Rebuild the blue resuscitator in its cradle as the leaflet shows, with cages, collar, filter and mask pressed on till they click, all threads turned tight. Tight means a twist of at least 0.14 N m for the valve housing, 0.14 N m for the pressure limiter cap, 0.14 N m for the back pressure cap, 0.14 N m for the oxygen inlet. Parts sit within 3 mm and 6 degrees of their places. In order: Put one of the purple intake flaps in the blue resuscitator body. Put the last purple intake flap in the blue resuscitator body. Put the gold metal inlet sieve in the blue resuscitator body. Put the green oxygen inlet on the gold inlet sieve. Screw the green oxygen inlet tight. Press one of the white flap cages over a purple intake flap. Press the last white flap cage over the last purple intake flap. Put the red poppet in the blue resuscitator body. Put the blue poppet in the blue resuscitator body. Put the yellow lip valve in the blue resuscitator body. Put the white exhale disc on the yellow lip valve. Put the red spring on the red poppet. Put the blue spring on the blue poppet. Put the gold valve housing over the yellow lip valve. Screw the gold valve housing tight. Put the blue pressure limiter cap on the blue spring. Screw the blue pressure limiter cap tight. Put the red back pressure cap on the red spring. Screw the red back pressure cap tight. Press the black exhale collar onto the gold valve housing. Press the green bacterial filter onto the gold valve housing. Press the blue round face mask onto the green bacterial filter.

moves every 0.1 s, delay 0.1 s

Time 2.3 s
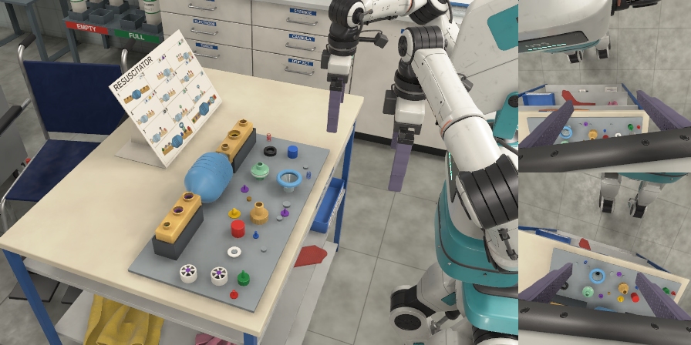C540 R545672515500600500477500403128e603618561 L568661450500600500477500403128e579613378

hold
R500497500 L500497500
R500491500e500491500 L500491500e500491500
R500483500e500482500 L500483500e500482500
R500477500e500478500 L500477500e500478500
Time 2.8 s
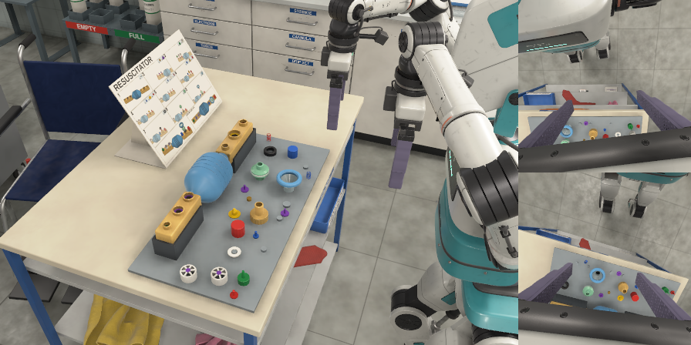C540 R545669515500600500477500403128e603617561 L568658450500600500477500403128e579612378

R500475500e500479499 L500475500e500478501
R500476500e500479499 L500476500e500479501
R500479500e500480500 L500479500e500480500
R500481500e500480500 L500481500e500480500
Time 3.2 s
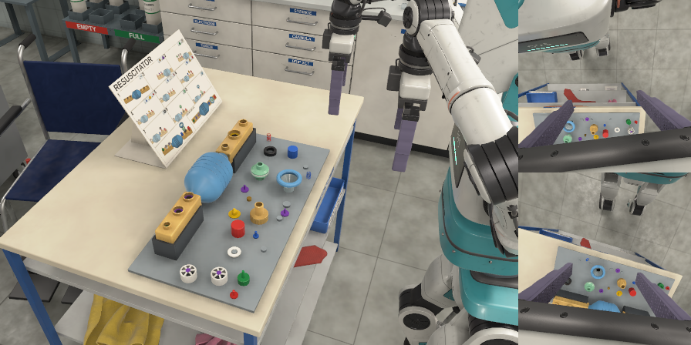C540 R545658515500600500477500403128e603607561 L568647450500600500477500403128e579602378

R500483500e500480501 L500483500e500480499
R500489500e500483502 L500489500e499483498
hold
R500500500 L500500500
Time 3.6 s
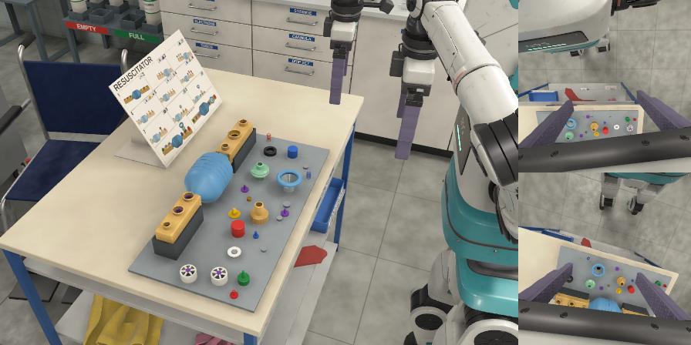C540 R545652515500600500477500403128e603599561 L568641450500600500477500403128e579594378

hold
hold
hold
B498500497
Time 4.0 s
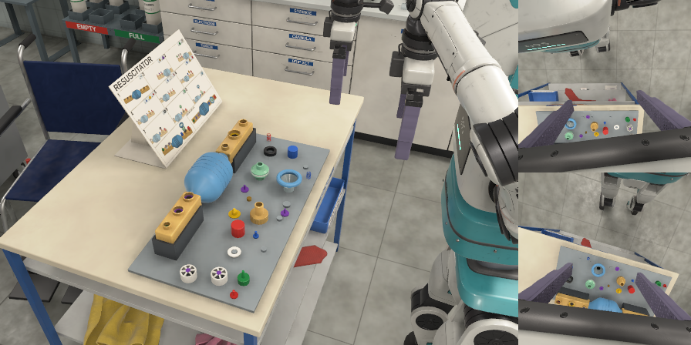C540 R545652515500600500477500403128e603599561 L568641450500600500477500403128e579594378

B489500486
B475501470
B461502454
R505498501 B451502442
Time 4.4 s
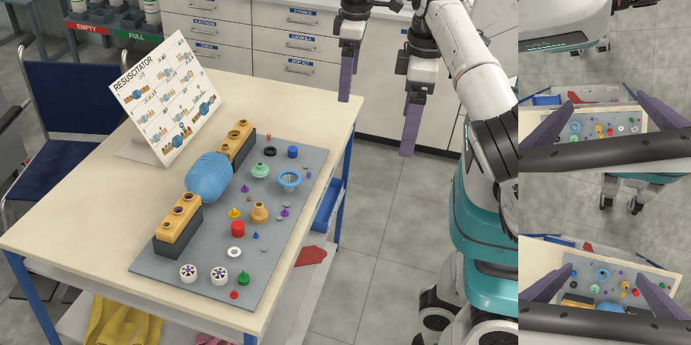C540 R555653519500600500471500404128e612599561 L573642453501600500471500404128e580594380

L502499501 B447503436
B447503436
B452503442
B461502453
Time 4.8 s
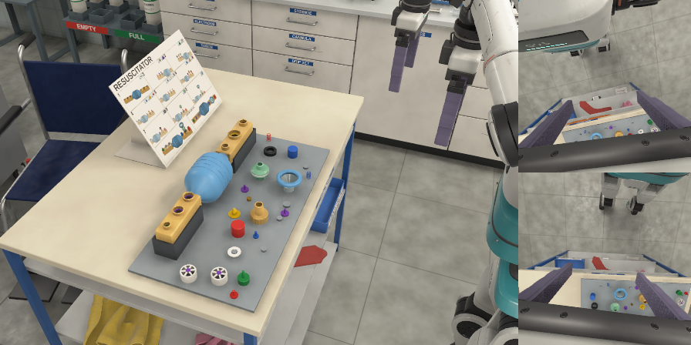C540 R590652528500600500454500411128e653599559 L595641459500600500453500412128e587593386

L499500499 B473501468
R497501500 B488500484
R496501500 L497501500 B502500491
B512500484
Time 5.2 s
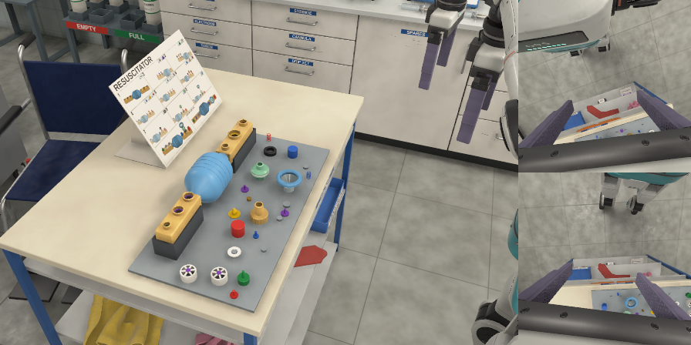C540 R606652529499600500446500416128e675599553 L605641460500600500446500416128e591593389

B518500468
B524499453
R502500502 B530498442
B534498435
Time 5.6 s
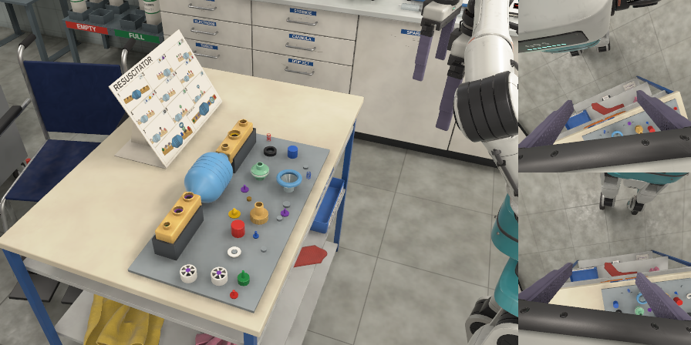C540 R607652542500600500437500422128e678599557 L599641473500600500437500422128e580594401

L499500502 B536498430
L500500501 B537497429
B536497431
B533498436
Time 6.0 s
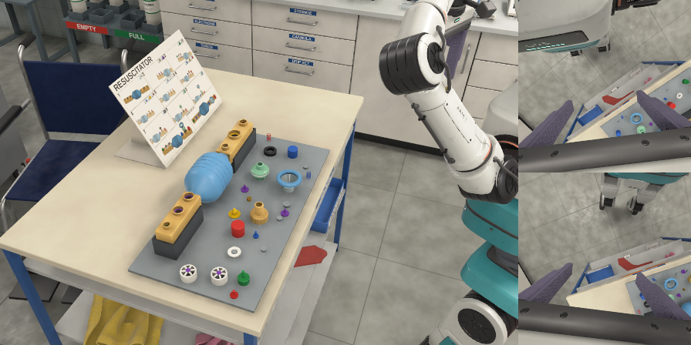C540 R616652565500600500422500437128e688599565 L593641500500600500422500437128e560594432

B529498444
B523499455
B516500468
B509500483
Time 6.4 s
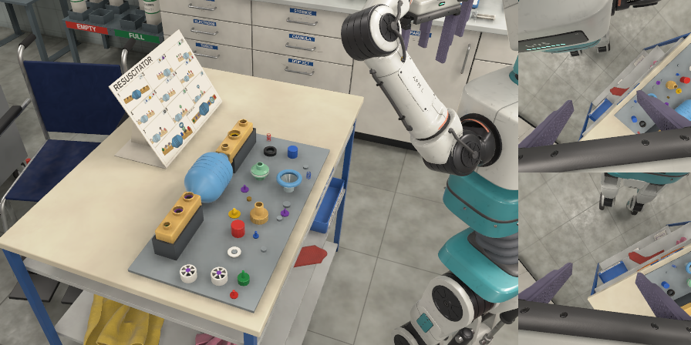C540 R626653581500600500413500450128e698599570 L593641521500600500413500451128e549594461

R499499498 L499499497 B506500499
B513500516
B527501532
R497502502 B541502545
